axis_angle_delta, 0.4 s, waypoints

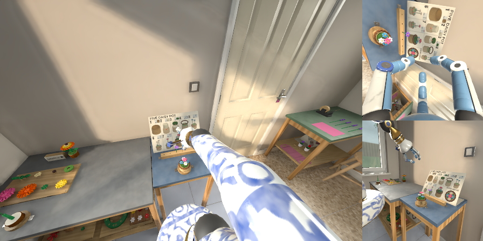R 438 -80 371, 75 -13 -64, 53 -45 71, 39, tips 0 -27 146, 24 13 146, -23 13 147. Base. Camera 20 117 810, 74 -32 -59, -39 -92 0

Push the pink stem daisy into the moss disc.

done
